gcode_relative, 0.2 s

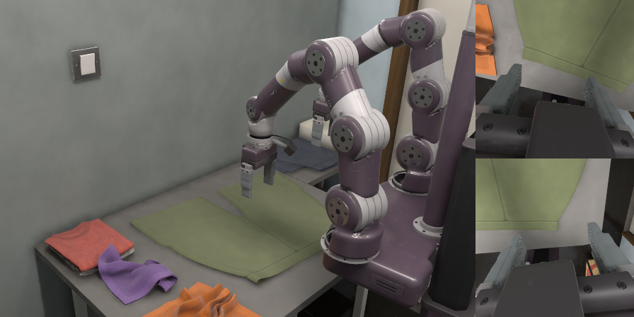R 351 -198 1074, 3 0 -100, -3 -100 0, 86. L 378 106 1020, 0 0 -100, -2 -100 0, 86. Base. Camera -307 1081 1667, 55 -71 -43, -78 -62 2

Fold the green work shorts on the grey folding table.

T1 G91 G1 X27.0 Y-22.7 Z-15.5 A0.0 B-1.3 C-0.8 S83.0
T2 G91 G1 X-10.1 Y-18.6 Z-9.3 A-0.3 B0.5 C-0.8 S83.0
